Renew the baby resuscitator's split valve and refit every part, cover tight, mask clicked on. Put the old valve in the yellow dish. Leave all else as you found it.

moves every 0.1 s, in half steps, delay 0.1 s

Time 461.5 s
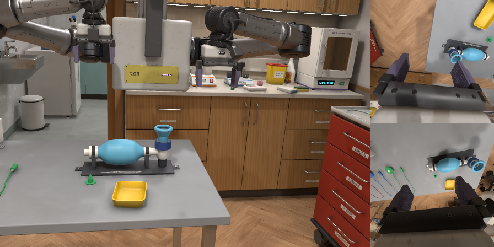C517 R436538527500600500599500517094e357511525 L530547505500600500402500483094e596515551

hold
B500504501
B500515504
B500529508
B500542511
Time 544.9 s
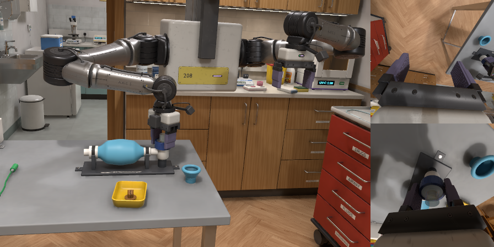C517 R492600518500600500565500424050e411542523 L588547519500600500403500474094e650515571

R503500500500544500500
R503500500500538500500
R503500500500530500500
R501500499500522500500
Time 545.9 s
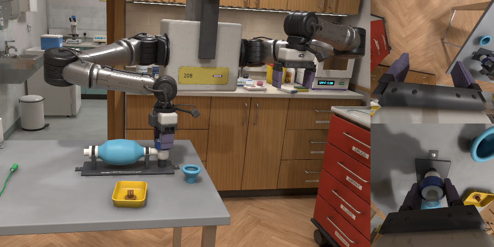C517 R492600518500600500541500409050e411542523 L588547519500600500403500474094e650515571

hold
hold
hold
hold
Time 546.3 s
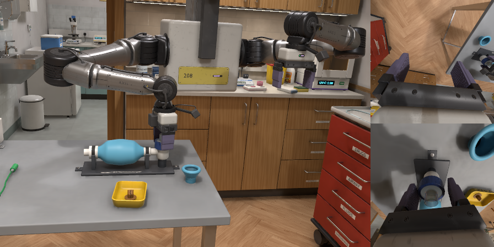C517 R492600518500600500539500408063e411542523 L588547519500600500403500474094e650515571

hold
R499488501
R499474501
R500456500
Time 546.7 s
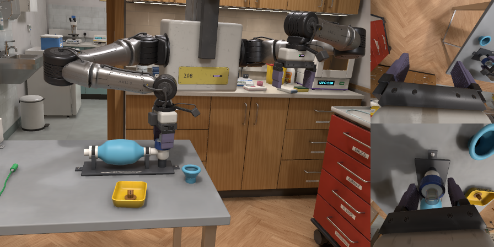C517 R492597518500600500538500408063e411541524 L588547519500600500403500474094e650515571

R501446499
R510450492
R520462483500498500507e519478485
R539478463e538482473
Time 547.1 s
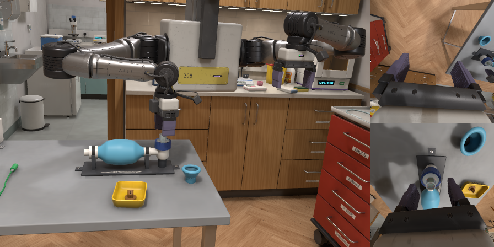C517 R495586515500600500539500408063e413536522 L588547519500600500403500474094e650515571

R555492445
R566506439500498500500
R566520439
R558544445
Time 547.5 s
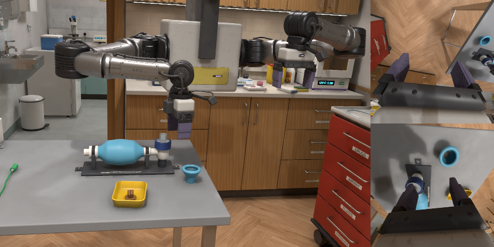C517 R509589502500600500540500408070e427537514 L588547519500600500403500474094e650515571

R547562457
R530568473500498500500
R514564488e517526496
R504548496
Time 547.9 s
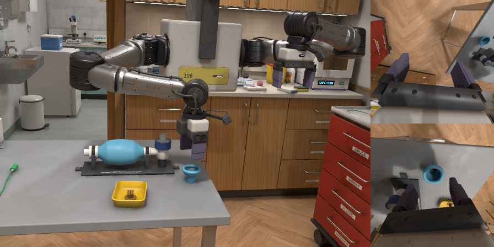C517 R515601497500600501541501409070e436543511 L588547519500600500403500474094e650515571

R499530499499500499500
hold
R500504500
hold
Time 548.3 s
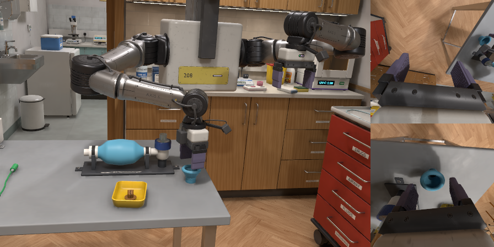C517 R515605497500600500541500409070e436545511 L588547519500600500403500474094e650515571

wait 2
R500510500
R500522500
R500534500
R500540500
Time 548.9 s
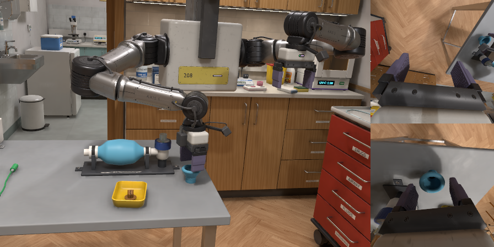C517 R515608497500600500541500409070e436548512 L588547519500600500403500474094e650515571

R500534500
R501520501
R500508500
hold
